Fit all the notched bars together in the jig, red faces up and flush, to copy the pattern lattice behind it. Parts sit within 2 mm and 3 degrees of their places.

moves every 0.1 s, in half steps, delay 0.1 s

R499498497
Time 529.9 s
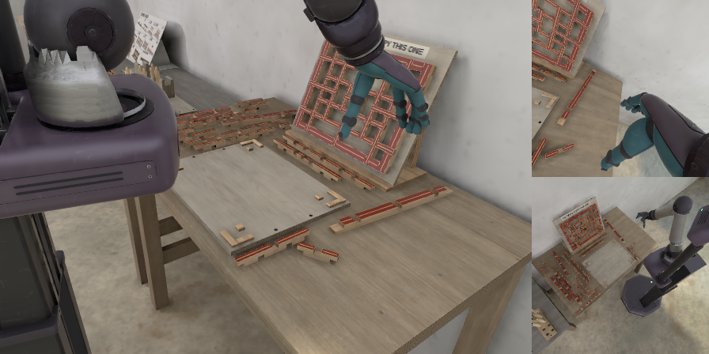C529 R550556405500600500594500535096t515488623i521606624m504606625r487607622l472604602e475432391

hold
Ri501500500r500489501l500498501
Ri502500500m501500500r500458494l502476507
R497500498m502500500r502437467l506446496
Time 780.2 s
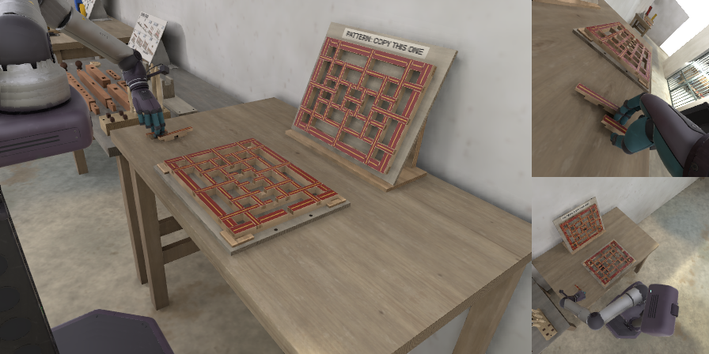C529 R417627552503600497557496418022t515528624i524565626m506565625r490540566l479539559e353521521

Rt500505500i500494500m500495500
Rt500505500i500494500m500495500
Rt500501500i500498500m500499500
Rt501506498i499497499m500498499
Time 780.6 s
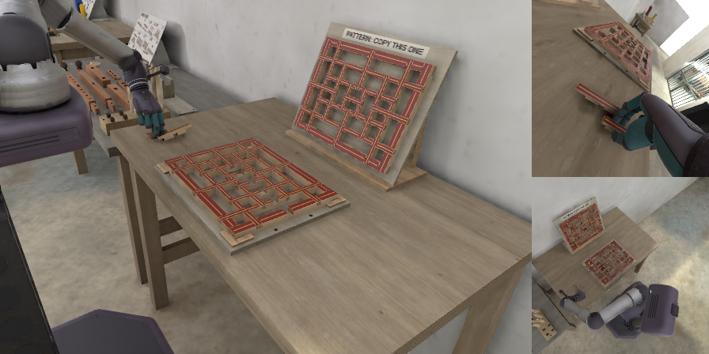C529 R417627552503600497557496418011t515533625i524559626m506559626r490540566l479539559e353521521

Rt501512496i498495498m500496498r500500497l500501498
Rt502514495i498494497m500495497l501500497
R499496497r500500497l501501497
R501474498t502513496i499492497m499493497r500500497l501501498
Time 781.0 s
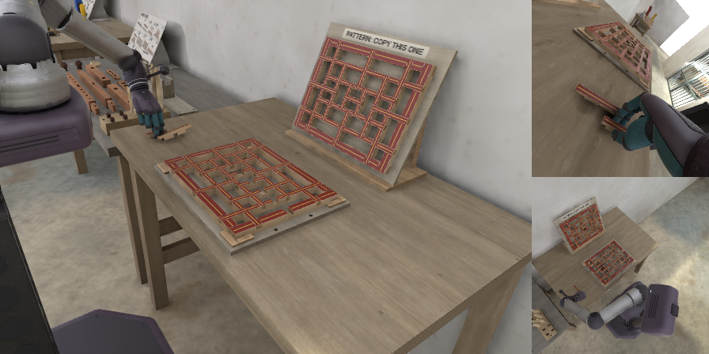C529 R417627552503600497557496418009t515535624i523559626m507559625r490540563l479539557e353521521

R504448493500498500500t501513496l500500498
R525430473498484499500r500500497l500500498
R552428447497466498500
R581446420496448495500r500501497l500501498
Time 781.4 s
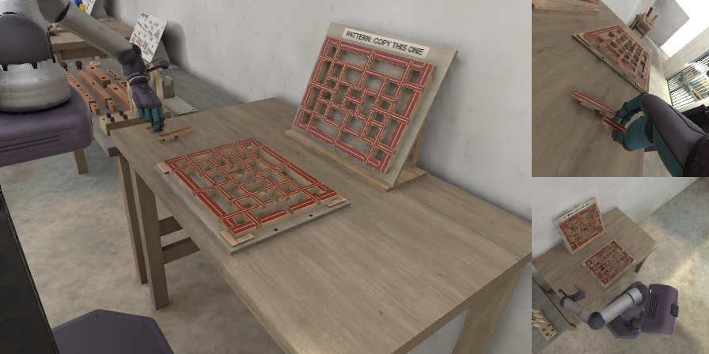C529 R418620551503600497559496420009t515534624i524558625m506559625r491540560l479539554e352516519

R598468402494438494500
R609486392495432493500
R611494388495430493500r499501499l500501499
R612498387496428491500
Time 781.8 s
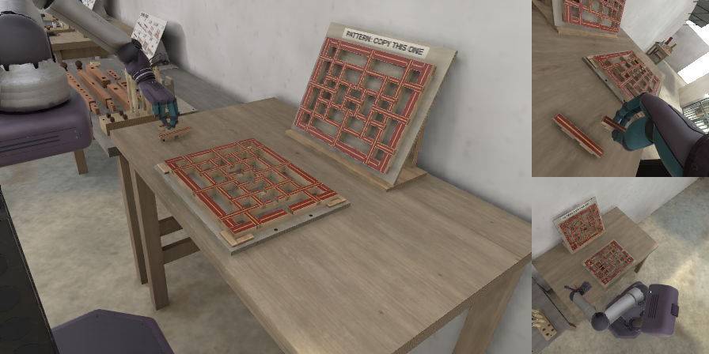C529 R436614534507600496584492447009t515534624i524558625m506559625r491541558l479540552e351505514

R614500386498430492500
R614500386499430490500r500501499l500501499
R613498385499430490500
R613498385499428490500
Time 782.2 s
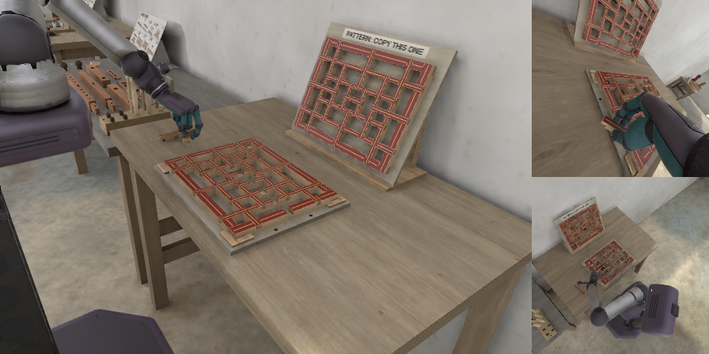C529 R455614516513599498598487485009t515534624i524558625m506559625r490542557l478542551e361504519

R611498384501428491500e661556558
R611500384502430492500e694582552
R610502386504430493500e719602536
R605506390504434493500e732616506
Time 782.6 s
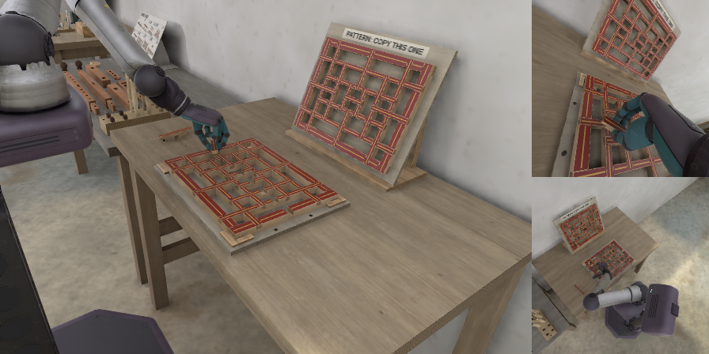C529 R475613498517598504595482526009t515534624i524558625m506559625r490542556l478542551e391515527

R596510394505438496500e723616481
R576516412505456496500e679592465
R554518434e626562462
R529516461504490498500e571536474
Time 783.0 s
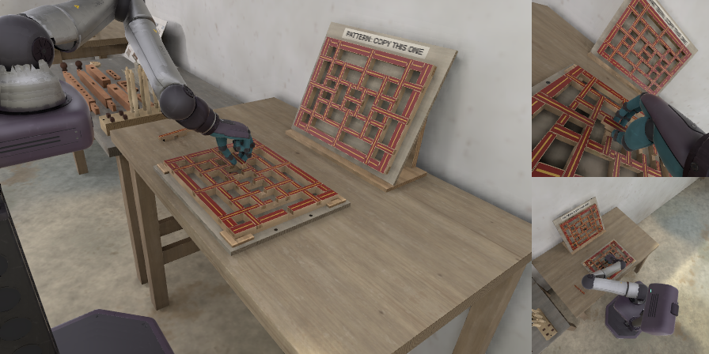C529 R490615482518598511582479554009t515534624i524558625m506559625r490542556l478542551e422530524

R514508480e533518487
Re513508494
R502502497
hold
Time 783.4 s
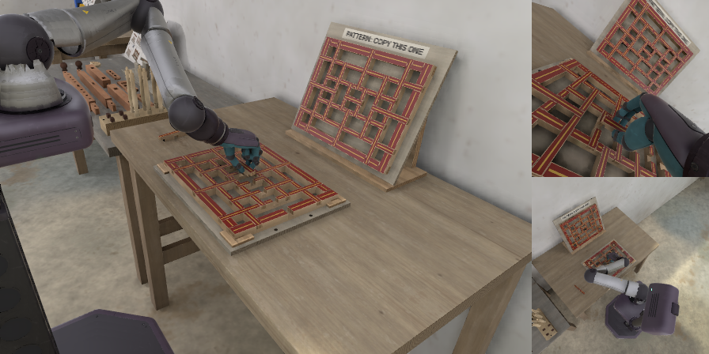C529 R493617479518598513580478556009t515534624i524558625m506559625r490542556l478542551e426533522

hold
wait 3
R501506498499502502500
R501514498499506502500
R501518498
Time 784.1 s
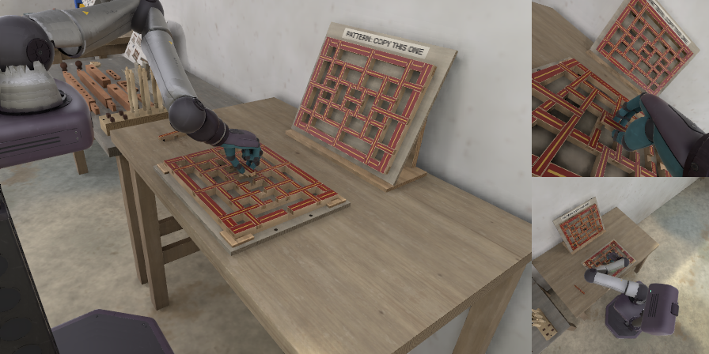C529 R493617479518598512581478555009t515534624i524558625m506559625r490542556l478542551e426533522

R499518497
R499516497
R498514496e499516502
R498510496
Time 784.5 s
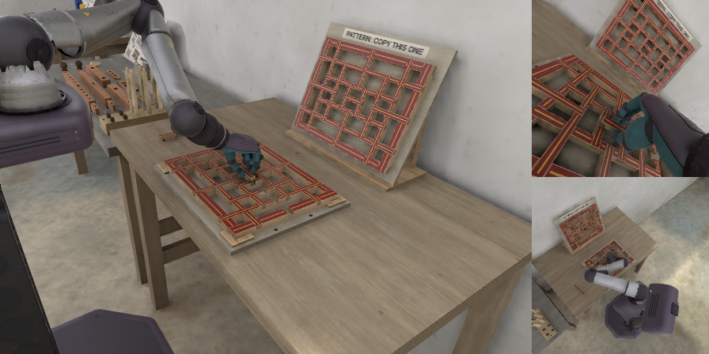C529 R493621479518598512582479554009t515534624i524558625m506559625r490542556l478542551e426534522

R496506495
R496502495
R494500494499500502500
R499500497493500512500
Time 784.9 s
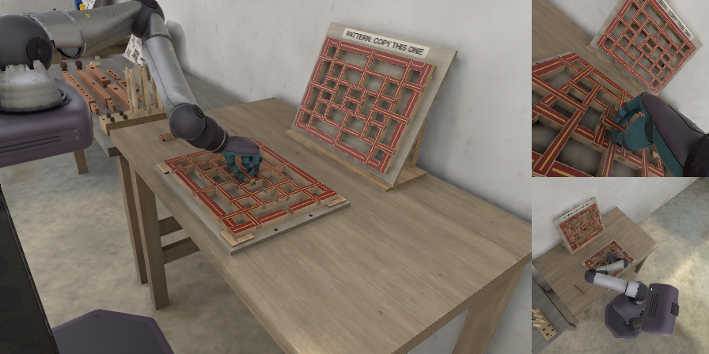C529 R493622479518598512582479554009t515534624i524558625m506559625r490542556l478542551e426536522

R503502502485500522500
R505504503483500525500
R506506501485500519500
R504508500490500513500
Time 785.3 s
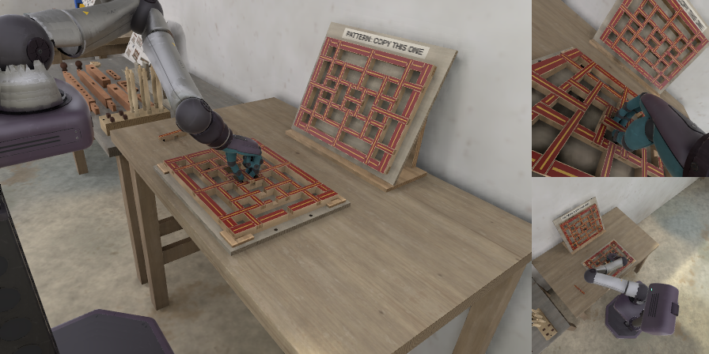C529 R493623479507600504583492555009t514534624i524558625m506559625r490542556l478542551e426532522

R503508499
R501506498499500502500
Rt501510497i499495498m500495498
Rt500504499i500498499m500498499
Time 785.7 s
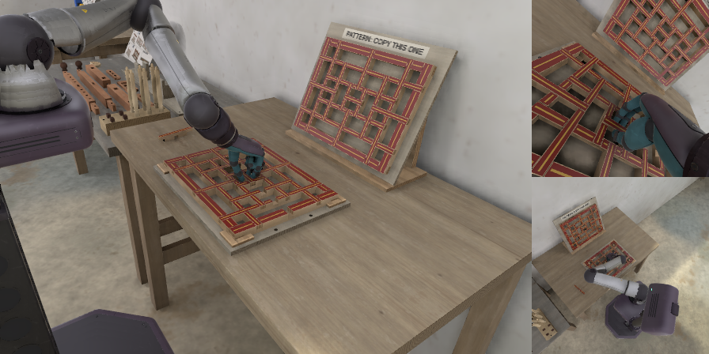C529 R493623479503600502583496555009t514534624i524558625m506559625r490542556l478542551e426531522

Rt500499500i500501500m500501500
Rt500497500i500503500m500504500
Ri500503500
hold
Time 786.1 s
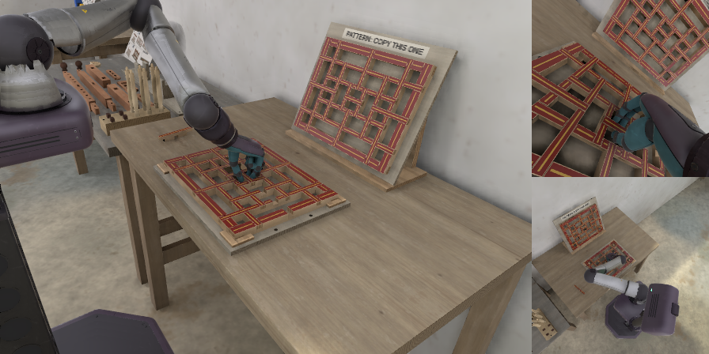C529 R493624479504600502583496555013t514531625i524560625m506559624r490542556l478542551e426531522

Rt500498500i500503500m500505501e496510502
R499498497m500506502
R499494497t500499500m500507502
R500492500m500507502
